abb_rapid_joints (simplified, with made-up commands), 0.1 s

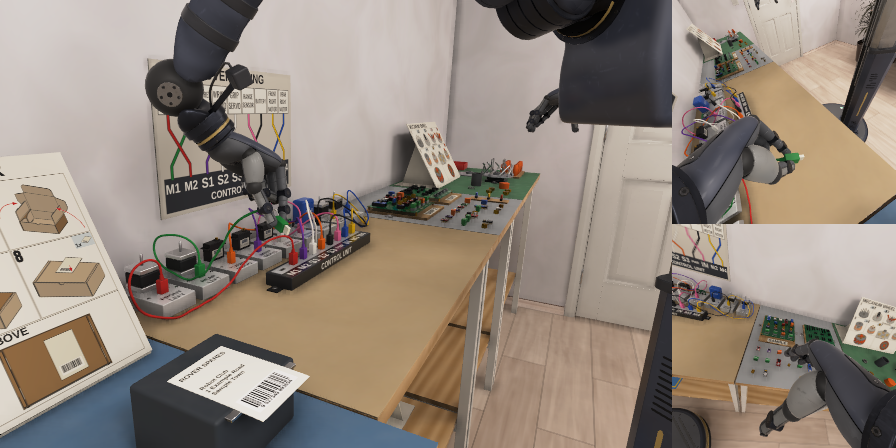R joints 86 82 -90 117 99 -46 14, 467 -274 289, -13 32 -94, 92 39 0, 96, tips 15 -12 123, 21 106 124, 4 106 125, -13 107 122, -28 104 102. L joints -12 111 -58 78 -6 72 60, 187 580 174, -36 -16 -92, -51 86 5, 0, tips 15 -36 125, 17 -58 127, 7 -45 63, -10 -43 56, -22 -41 51. Torso joints 813. Base. Camera -441 760 335, 88 -39 -25, -40 -92 2
T_ROB_R: MoveAbsJ [86.0,82.0,-90.4,116.7,99.0,-46.1,13.7], v10, fine, tool0;
T_ROB_R: g_MoveTo 96.0;
T_ROB_R: Set_thumb [15.0,-12.1,123.1];
T_ROB_R: Set_index [21.1,105.7,124.2];
T_ROB_R: Set_middle [4.0,106.3,125.3];
T_ROB_R: Set_ring [-12.5,106.7,121.6];
T_ROB_R: Set_little [-28.1,104.4,102.2];
T_ROB_L: MoveAbsJ [-12.0,110.7,-58.0,78.2,-5.6,72.0,60.4], v10, fine, tool0;
T_ROB_L: g_MoveTo 0.0;
T_ROB_L: Set_thumb [14.9,-36.4,125.1];
T_ROB_L: Set_index [16.8,-57.6,126.5];
T_ROB_L: Set_middle [6.6,-44.8,63.1];
T_ROB_L: Set_ring [-10.2,-42.7,56.1];
T_ROB_L: Set_little [-22.1,-41.4,51.5];
Set_torso [813.1];
Set_base [0.0,0.0,0.0];

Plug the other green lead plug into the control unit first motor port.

T_ROB_R: MoveAbsJ [85.9,81.9,-90.4,116.5,98.9,-46.1,13.7], v20, fine, tool0;
T_ROB_R: Set_ring [-12.6,106.7,121.6];
T_ROB_L: MoveAbsJ [-2.4,119.0,-69.0,91.3,9.0,55.8,57.8], v600, fine, tool0;
T_ROB_L: Set_thumb [16.9,-53.5,119.5];
T_ROB_L: Set_index [18.9,-40.2,120.0];
T_ROB_L: Set_middle [6.6,-44.8,62.8];
T_ROB_L: Set_ring [-10.3,-42.8,56.4];
T_ROB_L: Set_little [-22.0,-41.4,51.0];
Set_base [-0.1,0.0,0.0];
